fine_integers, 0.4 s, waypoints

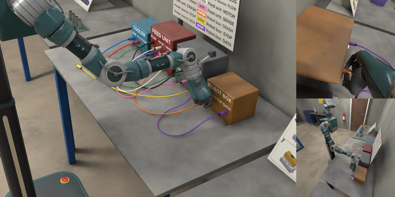R 659 -332 39, 35 20 -91, -13 -96 -26, 0, tips 13 36 106, 19 57 108, 6 46 62, -10 44 56, -22 42 51. Base. Camera -195 -1412 989, 39 73 -57, 88 -48 0
65890,-33219,3885,-28472,2555,-5005,44,1253,3576,10556,1869,5689,10813,622,4551,6216,-997,4376,5558,-2190,4170,5052,0,0,0

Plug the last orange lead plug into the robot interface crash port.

66695,-33019,4290,-28447,2496,-5086,0,2007,5920,8985,2370,3378,9021,624,4549,6225,-1007,4384,5548,-2219,4157,5067,4,4,1
